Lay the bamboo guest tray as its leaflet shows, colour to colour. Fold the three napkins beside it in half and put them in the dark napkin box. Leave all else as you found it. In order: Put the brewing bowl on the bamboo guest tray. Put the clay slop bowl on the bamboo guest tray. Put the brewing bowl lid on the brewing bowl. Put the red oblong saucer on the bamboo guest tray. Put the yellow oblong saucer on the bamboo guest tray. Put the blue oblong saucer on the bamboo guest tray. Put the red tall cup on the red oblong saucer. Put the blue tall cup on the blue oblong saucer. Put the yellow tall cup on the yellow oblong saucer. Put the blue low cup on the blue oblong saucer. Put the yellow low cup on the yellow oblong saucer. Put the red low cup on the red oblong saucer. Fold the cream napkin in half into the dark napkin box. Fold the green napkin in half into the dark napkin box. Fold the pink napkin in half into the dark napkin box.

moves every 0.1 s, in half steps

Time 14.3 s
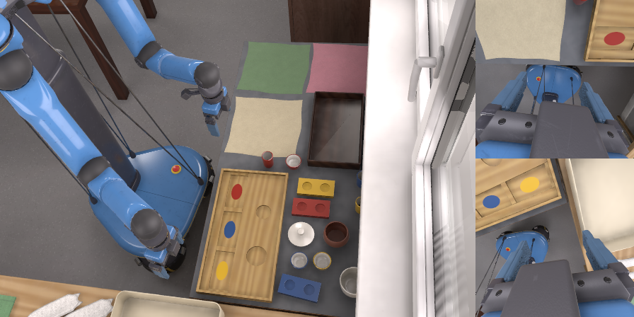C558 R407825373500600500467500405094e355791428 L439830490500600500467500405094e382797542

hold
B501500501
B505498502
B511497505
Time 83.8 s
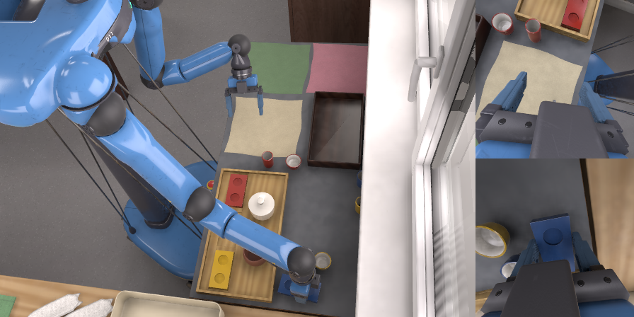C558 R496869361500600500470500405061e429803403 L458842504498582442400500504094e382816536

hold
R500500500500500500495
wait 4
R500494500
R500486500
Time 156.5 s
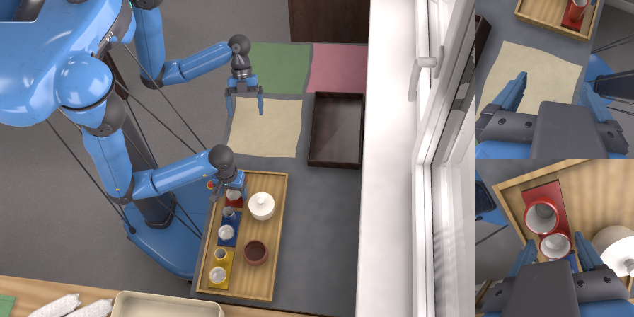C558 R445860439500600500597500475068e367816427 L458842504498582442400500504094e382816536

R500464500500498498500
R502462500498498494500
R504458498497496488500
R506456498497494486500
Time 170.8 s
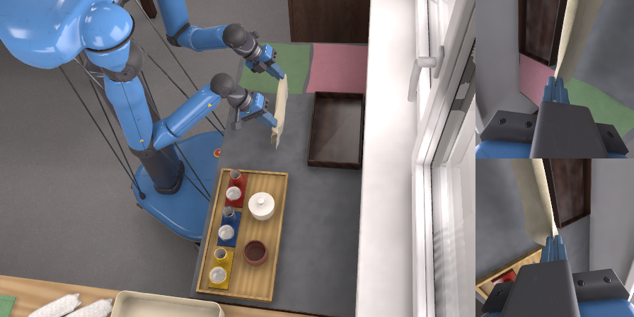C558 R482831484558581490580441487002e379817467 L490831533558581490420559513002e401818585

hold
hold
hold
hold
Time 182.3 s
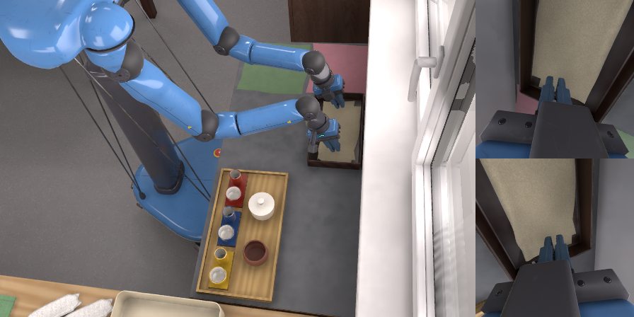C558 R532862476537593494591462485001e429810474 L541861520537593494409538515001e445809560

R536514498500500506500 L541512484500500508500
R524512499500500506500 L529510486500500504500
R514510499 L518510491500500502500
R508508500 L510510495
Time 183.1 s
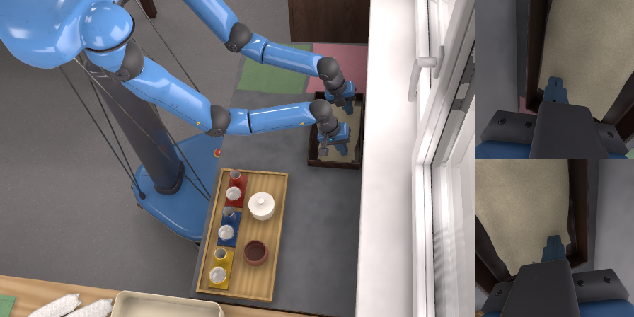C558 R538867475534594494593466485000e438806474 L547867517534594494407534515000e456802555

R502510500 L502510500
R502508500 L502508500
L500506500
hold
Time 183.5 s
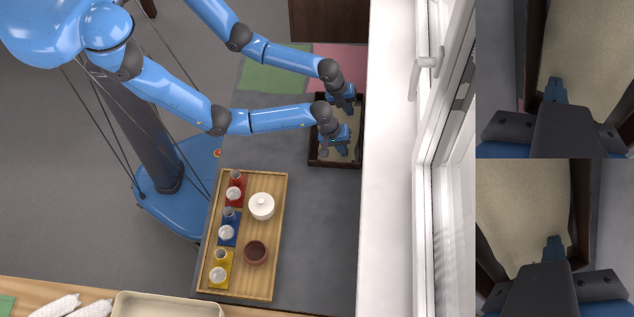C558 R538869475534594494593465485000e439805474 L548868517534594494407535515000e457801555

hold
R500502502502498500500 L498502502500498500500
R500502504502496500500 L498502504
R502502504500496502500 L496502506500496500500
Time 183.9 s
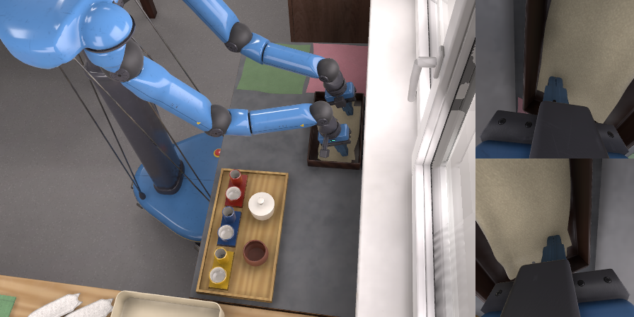C558 R538869475534594495593465486000e439805474 L548868517534594494407535514000e456801555

R504502506500494502500 L494502508500494500500
R504500508500494500500 L494502508
R502500506 L496502506500496502500
hold
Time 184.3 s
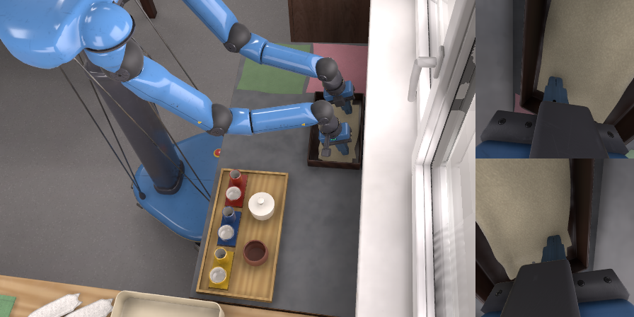C558 R539869477534594496593466489000e440805474 L547868519534594496407534510000e455802556

hold
R498502500 L498502500
R494502498500502500500 L498502498500502500500
R490500499 L496502496500504500500
R488500499500504500500 L494502496500504500500
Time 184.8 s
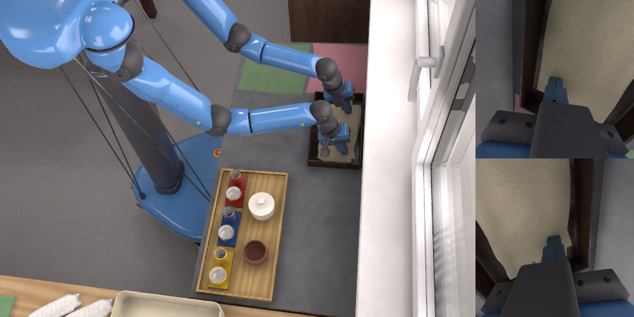C558 R538869476534594496593466488000e439805474 L546868518534594495407535512000e455803556

R488502497 L492502494500504500500
R488502497500504500500 L494502494500504500500
R490502497 L496502494500504500500
R492502498500502500500
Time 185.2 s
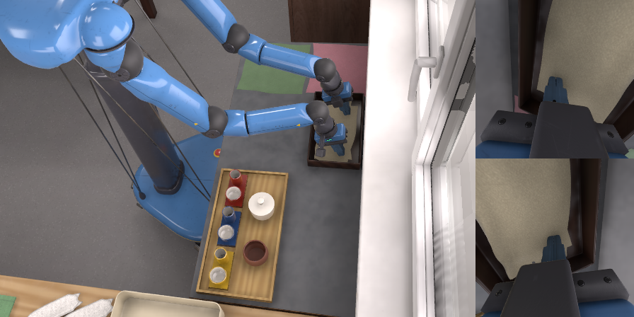C558 R535869476534594495593465485000e436807474 L545868518534594494407535514000e454803556

R496502498 L498502498
hold
hold
R500496498 L500496498
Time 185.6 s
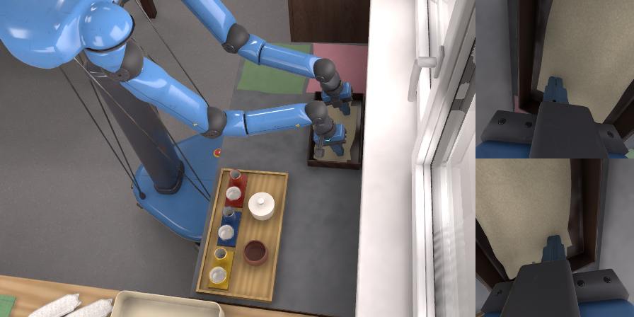C558 R535868476534594495593465485000e435807474 L545868517534594494407535514000e454803556

R500490498 L500490498
R506486498 L504486500
R510486495 L510486503
R520490491 L520490507
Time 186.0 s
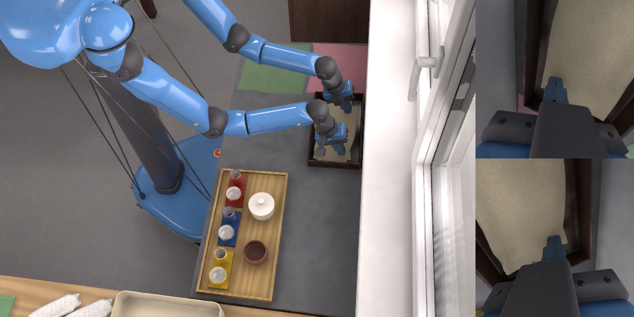C558 R536866475534594495593465485000e436807474 L547866518534594494407535515000e454803556

R525496487 L529496508
R529500484 L531500510
R527502484 L531500510
R519502487 L522502507
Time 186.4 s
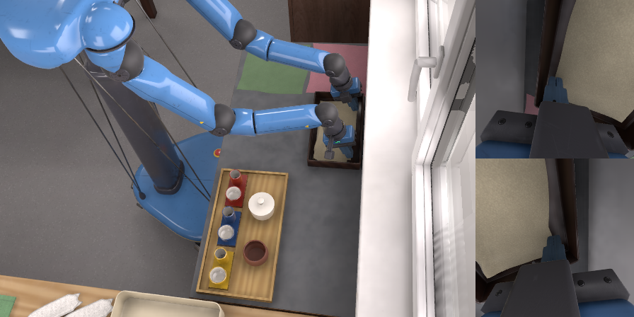C558 R542866471534594495593466485000e442803473 L553866520534594494407535515000e460799555

R512504493 L514504503
R506508498 L504508504
R502510498 L502510502
R500510500 L500510500
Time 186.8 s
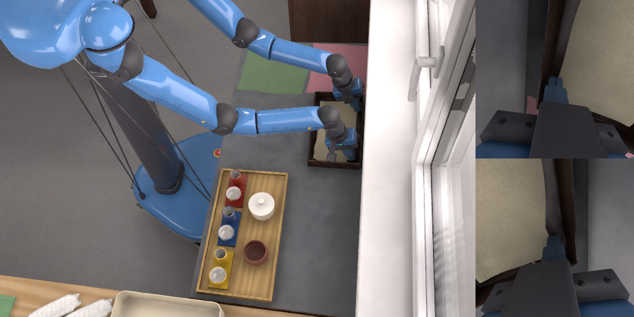C558 R544868471534594495593466485000e444802472 L555868520534594494407535515000e462797555

R500508500 L500508500
hold
R498504500 L498502500
hold
hold
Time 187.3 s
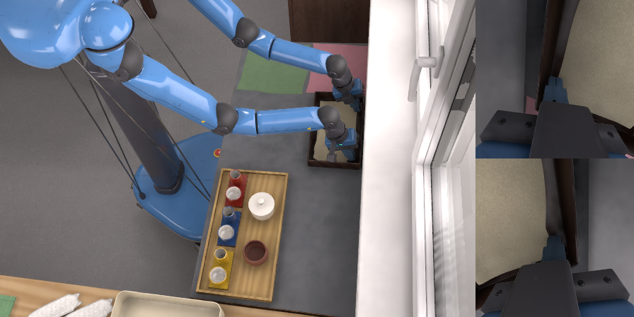C558 R544869471534594495592465485000e445802472 L554868520534594494407535515000e463797555

L498502502
R498504498 L498502504
L496502506
R498504496 L496502508
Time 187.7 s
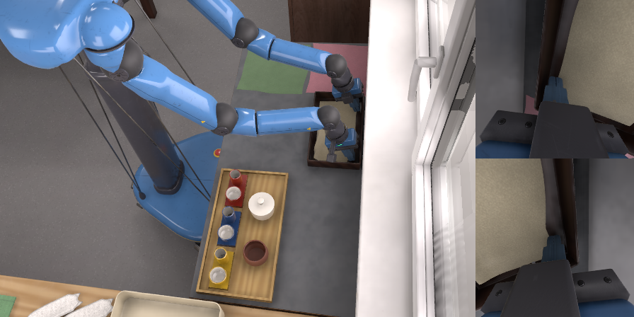C558 R544869471534594495592465485000e444802472 L554868521534594494407535515000e462798555

L496502508
R498504496 L496502508
L496502508
R498504496 L498502506
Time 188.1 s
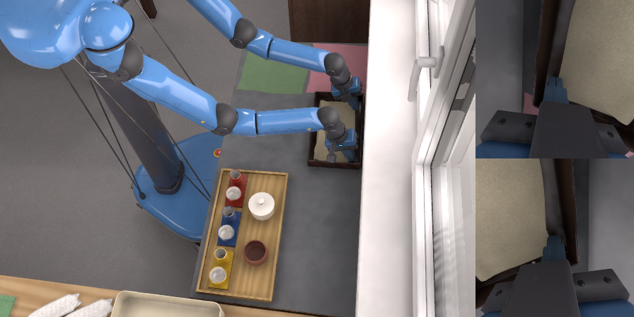C558 R543869470534594495592465485000e444802472 L553868523534594494407535514000e461799556

L498502504
hold
hold
hold
L500502502
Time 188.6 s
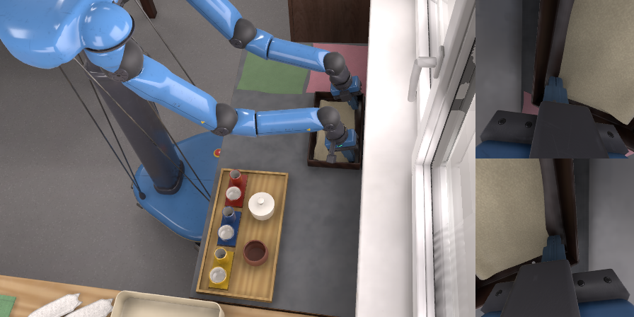C558 R543869470534594495593465485000e444802472 L553868523534594494407535514000e460799557

R500504496 L498502506
L496502508
R498504496 L496502506
L498502504
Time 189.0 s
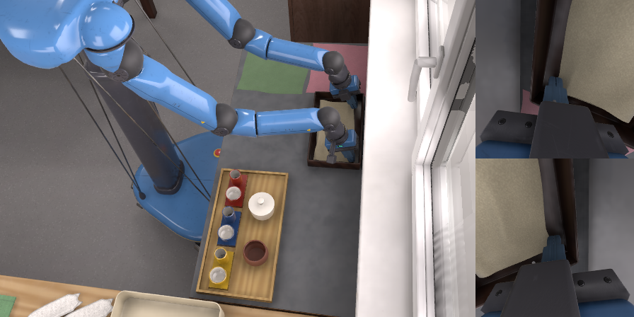C558 R543869469534594495593465485000e444802472 L552868524534594494407535515000e459800557

hold
hold
R498498498 L500496502
R498490498 L500490502
R498482500 L498482500
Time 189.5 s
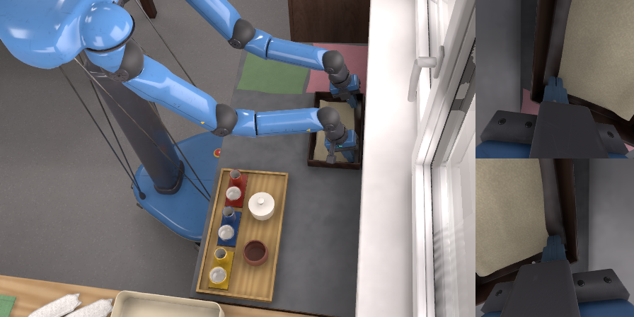C558 R543868469534594495593465485000e444802472 L552868525534594494407535515000e459801558

R494476502500500500506 L494476500500500500506
R486474505 L488474503
R480474509500500500509 L482474503500500500509
R471474514500500498500 L470474502500500498500
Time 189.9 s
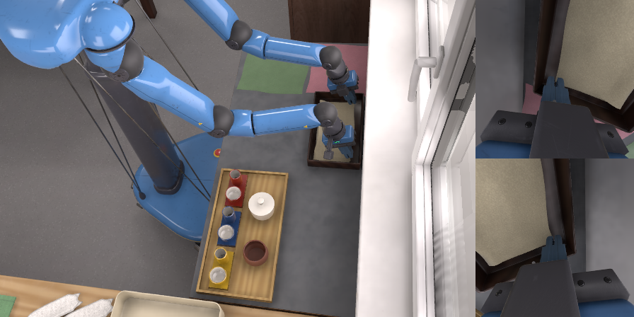C558 R541862470534594495593465485008e441804472 L550862525534594494407535515008e456803559

R459472518500500498506 L458470502500500498506
R453468521500500498500 L450468505500500498500
R453468521500500498505 L448468505500500496504
R457472518500500498500 L454474505
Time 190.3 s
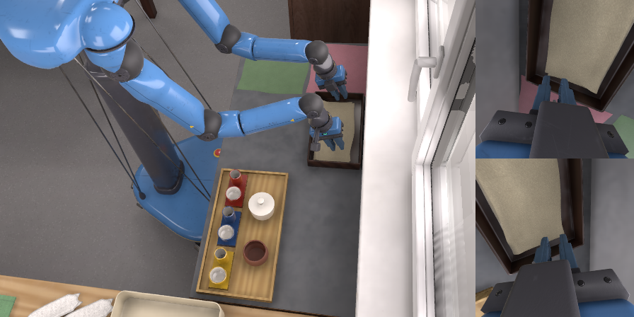C558 R531856475536593495592464485019e430810474 L539855526537593494408537514018e445809562

R465478514 L464478504
R476486509 L478484501
R488492507500500500500 L486492501500502500500
R494496502
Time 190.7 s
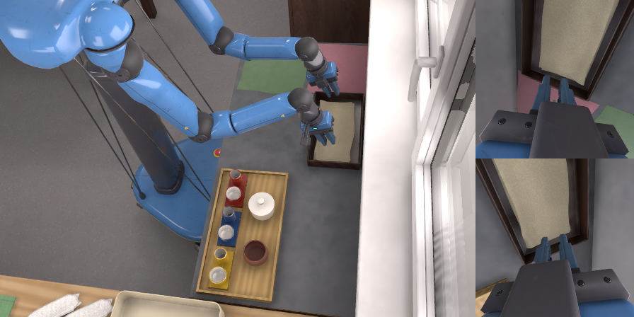C558 R525852477537593494592463485019e425812474 L534852527537593494409538515018e440811563

R498498500 L498500500500500500503
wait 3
L500500500500500500503
L500500500500500500503
L500498500500500500503
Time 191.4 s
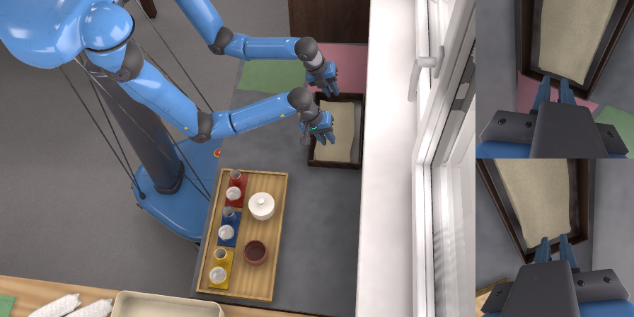C558 R525852477537593494592463485019e425812474 L533852527537593494409538515018e440811563

L500498500500500500503
L500500500500500500503
hold
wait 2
B500504500
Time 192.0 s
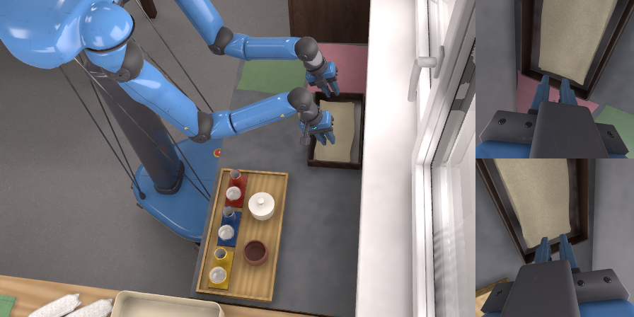C558 R525852477537593494592463485019e425812474 L533852527537593494408537515021e440811563

B500514500
B501528500
B501541500
L501500510 B501548500
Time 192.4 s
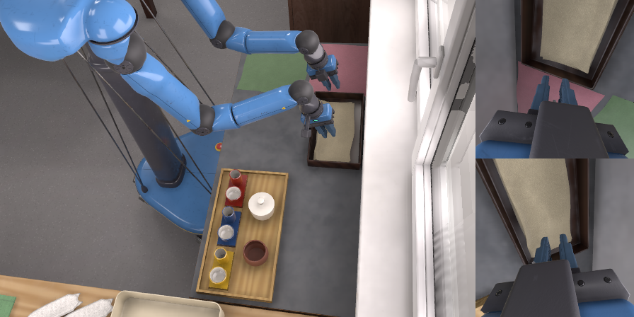C558 R527852487537593495592463485019e427812485 L535852537537593494409538515021e442811574

B501550500
B501546499
B501538499
B501525500
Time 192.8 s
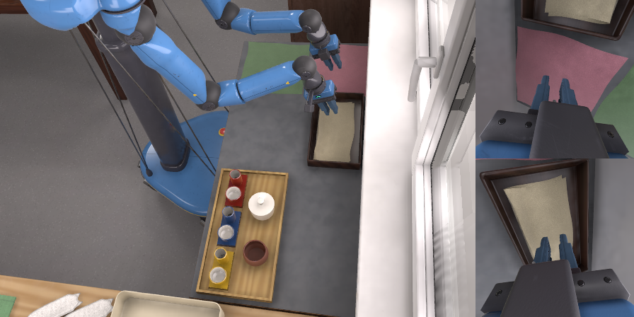C558 R531852509537593494592463485019e431812505 L539852558537593493408537515021e446811594

B500511500
hold
hold
R498500498500500498500
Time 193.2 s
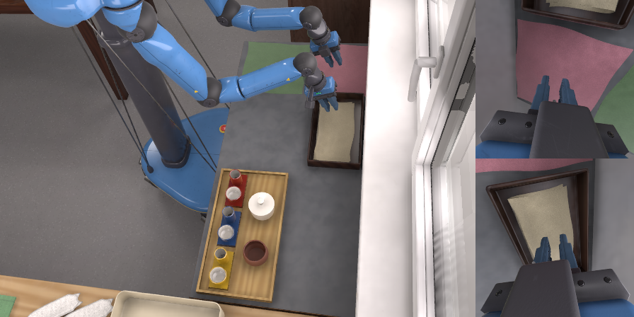C558 R531852510537593494592463485019e431812508 L539852560537593494409538515021e446811597

R500500502
hold
hold
hold
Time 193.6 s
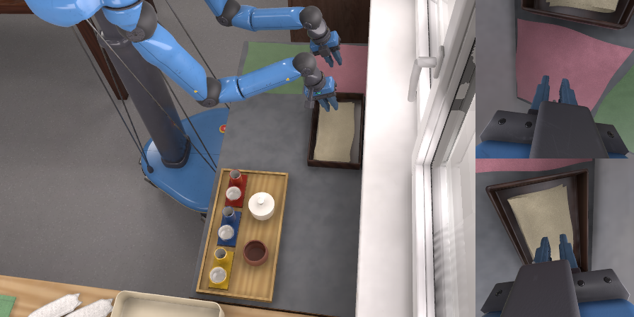C558 R531852511537593494591462485019e431812508 L539852561537593494408537515021e446811597

hold
hold
R494500504500500500503 L494500504
R489500511500500502504 L489502511500500502500
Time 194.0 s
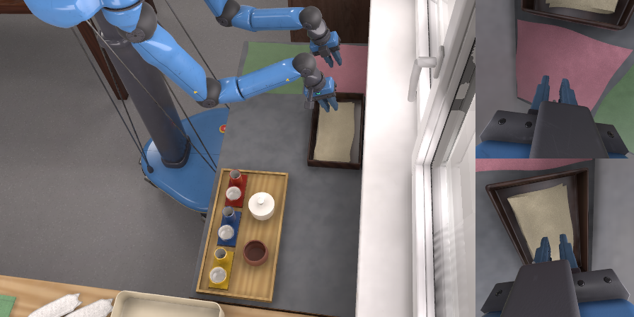C558 R531852511537593494591462485019e430812508 L539852560537593494409537515021e446812597

R477502521500500504500 L477502521500500504500
R468504530500500506508 L468504528500500506505
R454506539500500508500 L456506539500500508500
R445506547503500510504 L447506549503500510510
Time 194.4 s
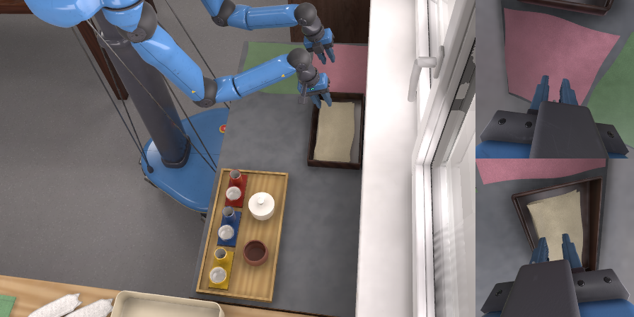C558 R524853517533594494593466485027e427814509 L532853567533594494407533515026e441814601

R439508554503500512500 L437508556503500512500
R435510558503500514504 L433510558503500514504
R431510560503500514500 L431510558503500514500
R431508560503500514505 L433510560503500514504
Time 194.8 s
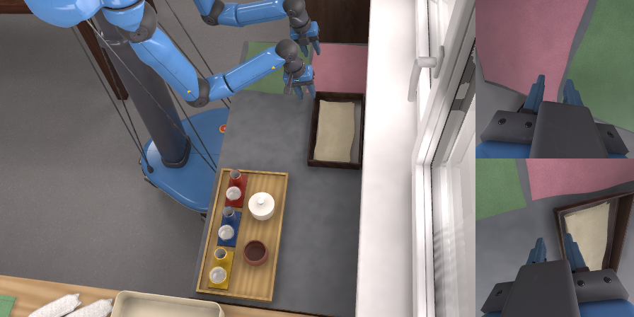C558 R509855530524597496596475484035e420815511 L518855580524597496404524516035e430817607

R433508558501500514500 L433510560503500514500
R435508558503498514503 L433508558503500514504
R435512556503498512500 L435510554503500512500
R441514549503500512500 L441514549503500512500
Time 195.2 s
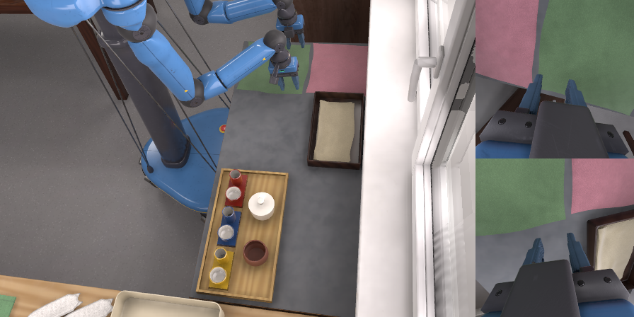C558 R495857543515599498598485484043e415816513 L503857593514599497402515516043e419818611

R448516541503500512500 L448518541503498512500
R456520533503500510500 L456520533501498510500
R459526526503500510500 L459524526501500510500
R461528522501500510500 L461528522503500510500
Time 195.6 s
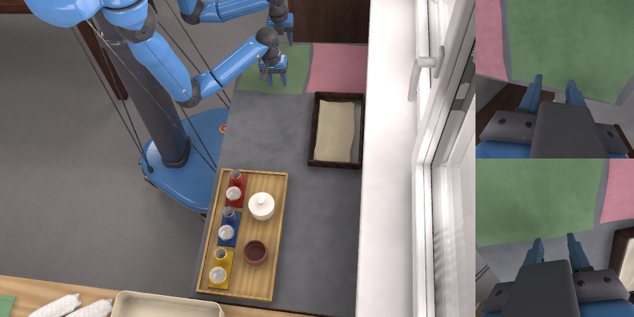C558 R484862551507600499598493484043e412817513 L493861601506600498401507516043e411818612

R463526520501500510500 L463528520502500508500
R467524518502500508500 L467524518502500508500
R477518513502500506500 L477518513
R486512509 L486512507500500504500
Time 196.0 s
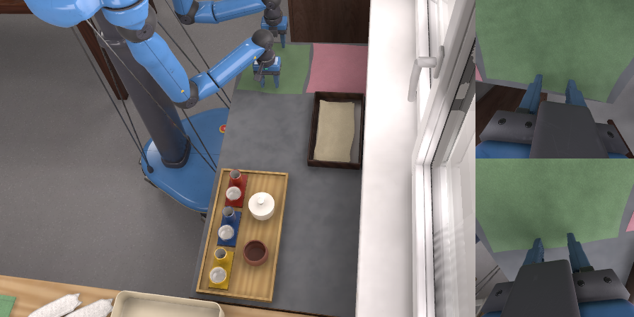C558 R477867555501600500599499484043e410817513 L486867605501600500401501516043e406818613

L494504502
R498500500
L500500500
R500500500
hold
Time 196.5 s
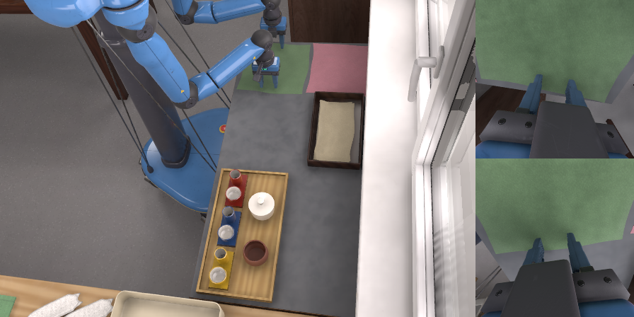C558 R477868556501600500599499484043e409817513 L485868605500600499401500516043e406818613

R500502500500502502500 L502502500500502500500
R500506500 L506506500500504500500
R502510500500504500500 L508508500500504500500
R502510500500506500500 L510510497500504500500
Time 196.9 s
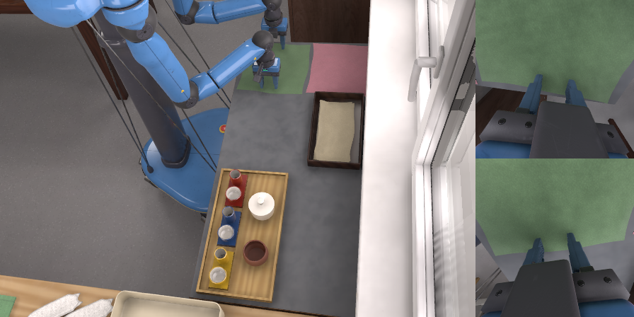C558 R477869556500600500598500482043e410817513 L486869605500600500402500518043e407818612

R500510500 L506510498
R500510500 L502510500500502500500
R500508500 L500508500
R500506500 L500506500
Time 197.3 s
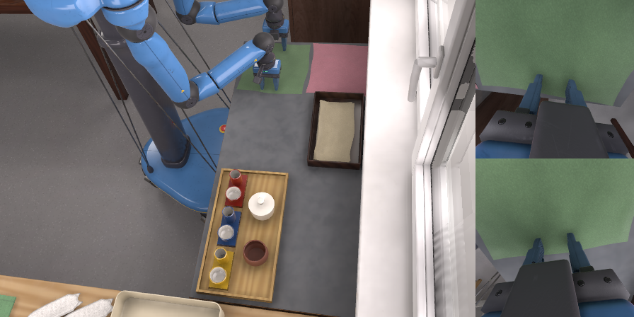C558 R477871556500600500598500480043e410817513 L487871605500600500402500520043e408818612

hold
hold
R500506500500500500495 L500506500500500500495
hold
hold
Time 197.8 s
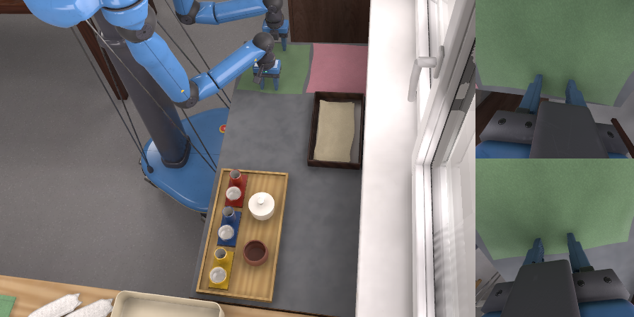C558 R477871556500600500598500480043e410817513 L487871605500600500402500520043e408818612

hold
hold
R500506500500500500497 L500506500500500500497
hold
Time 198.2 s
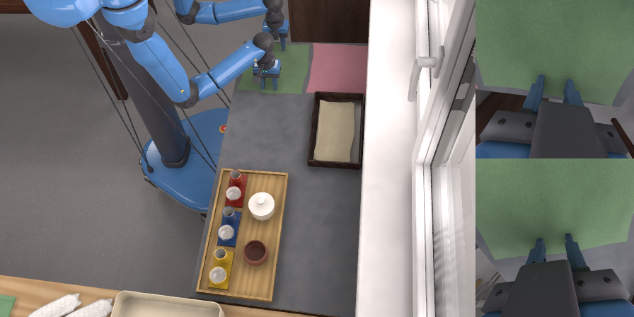C558 R477871556500600500598500480036e410817513 L487871605500600500402500520036e408818612

hold
R500506498500500500495 L500506500498500502495
hold
R500506500500500500497 L500506500500500500497
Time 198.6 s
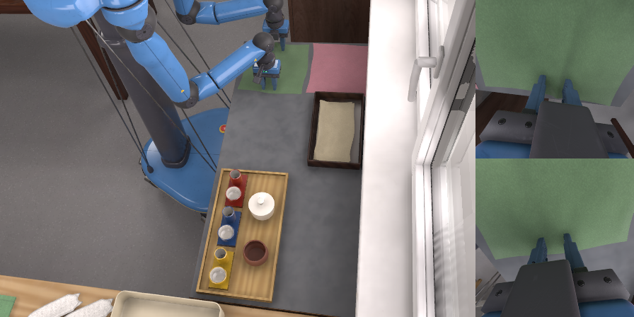C558 R477871556500600500598500480032e410817513 L487871605500600500402500520031e408818612

hold
hold
hold
R500506498500500500495 L498506500498498502495
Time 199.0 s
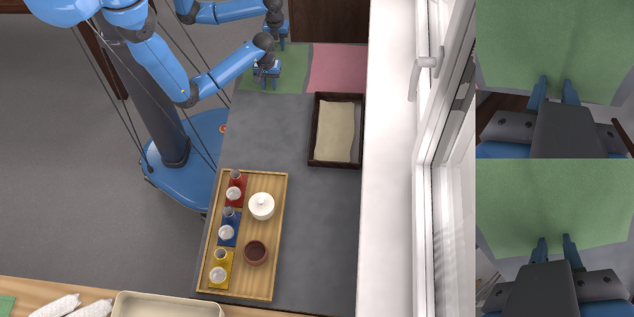C558 R477871556500600500598500480025e410817513 L487871605500600500402500520025e408818612

hold
R502506498500500500497 L500506500500500500497
hold
hold
hold
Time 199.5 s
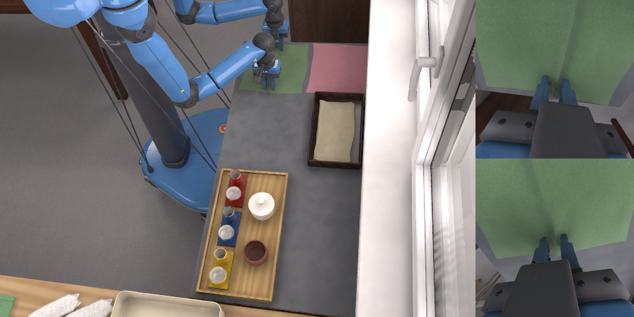C558 R477871556500600500598500480023e410817513 L487871605500600500402500520022e408818612

R500506500500500500495 L500506502500500500495
hold
R500506498500500500497 L500506500500500500497
hold
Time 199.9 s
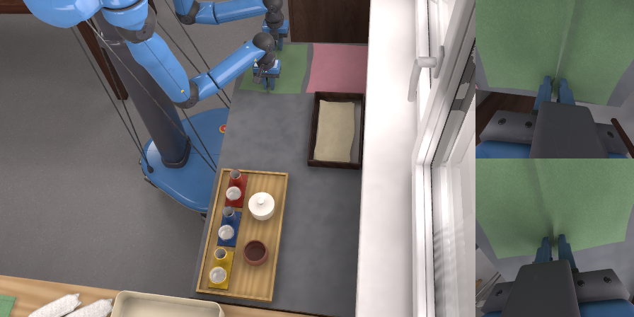C558 R477871556500600500598500480016e410817513 L487871605500600500402500520015e407818612

hold
hold
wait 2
R500506498500500500495 L500506500500500502495
hold
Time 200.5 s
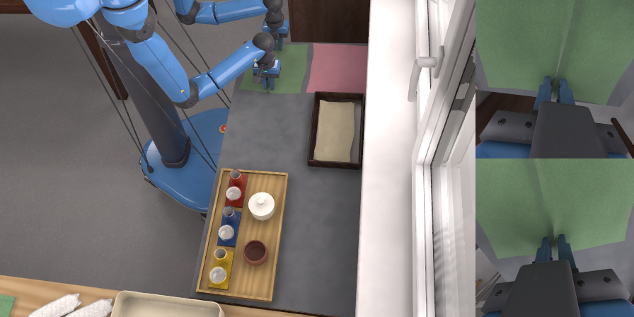C558 R477871556500600500598500480016e410817513 L487871605500600500402500520015e408818612

hold
R500506498500500500497
hold
L500506502498500500497
